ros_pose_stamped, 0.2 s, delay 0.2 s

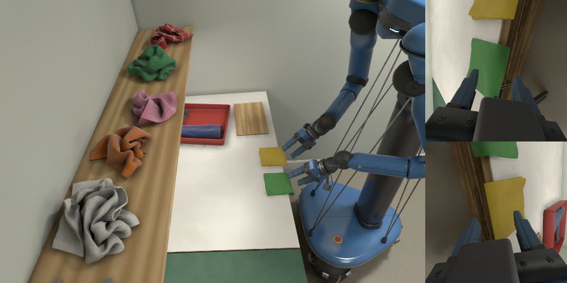R 360 -33 786, 74 17 -65, 66 0 75, 59. L 358 136 786, 74 -15 -65, -66 -1 -75, 60. Base. Camera 621 1025 1855, 7 -73 -68, -100 -2 -8
right_pose: {position: {x: 0.3599, y: -0.0332, z: 0.7858}, orientation: {x: 0.616, y: 0.668, z: 0.344, w: 0.237}}
right_gripper: {position: 0.0595}
left_pose: {position: {x: 0.3583, y: 0.1356, z: 0.7864}, orientation: {x: -0.623, y: 0.661, z: -0.342, w: 0.241}}
left_gripper: {position: 0.0601}
base: {forward: 0.0000, left: 0.0000, turn_left: 0.000}

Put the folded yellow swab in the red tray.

right_pose: {position: {x: 0.3705, y: -0.0339, z: 0.7674}, orientation: {x: 0.615, y: 0.667, z: 0.345, w: 0.239}}
left_pose: {position: {x: 0.3689, y: 0.1361, z: 0.7642}, orientation: {x: -0.621, y: 0.660, z: -0.344, w: 0.245}}
base: {forward: 0.0000, left: 0.0001, turn_left: 0.000}
